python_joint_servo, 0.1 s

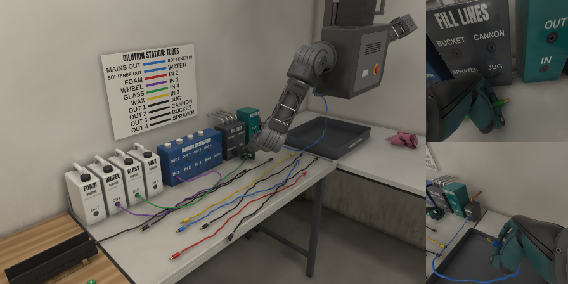R joints 38 111 -74 126 117 -25 -2, 324 -394 275, -22 41 -89, 97 10 -20, 1, tips 21 36 106, 19 59 108, 6 46 63, -10 44 56. L joints 7 31 -52 89 -13 -39 94, 457 117 -4, 12 -38 -92, -96 -29 -1, 3, tips 18 -33 106, 18 -59 108, 6 -43 73, -10 -41 66. Torso joints 546. Base. Camera -599 1339 789, 68 -62 -39, -68 -73 -3
right.servo_j([0.663, 1.940, -1.287, 2.197, 2.044, -0.437, -0.042])
right.gripper.move(0.001)
right.move_thumb(0.021, 0.036, 0.106)
right.move_index(0.019, 0.059, 0.108)
right.move_middle(0.006, 0.046, 0.063)
right.move_ring(-0.010, 0.044, 0.056)
left.servo_j([0.122, 0.537, -0.910, 1.558, -0.219, -0.681, 1.637])
left.gripper.move(0.003)
left.move_thumb(0.018, -0.033, 0.106)
left.move_index(0.018, -0.059, 0.108)
left.move_middle(0.006, -0.043, 0.073)
left.move_ring(-0.010, -0.041, 0.066)
torso.move(0.546)
base.move(0.000, 0.000, 0.000)

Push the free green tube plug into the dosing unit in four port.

right.servo_j([0.664, 1.943, -1.287, 2.199, 2.044, -0.438, -0.042])
right.gripper.move(0.000)
right.move_thumb(0.021, 0.045, 0.101)
right.move_index(0.020, 0.050, 0.103)
right.move_ring(-0.011, 0.043, 0.055)
left.servo_j([0.118, 0.534, -0.912, 1.548, -0.222, -0.678, 1.639])
left.gripper.move(0.000)
left.move_thumb(0.018, -0.038, 0.104)
left.move_index(0.019, -0.053, 0.105)
left.move_middle(0.006, -0.043, 0.074)
left.move_ring(-0.010, -0.041, 0.065)
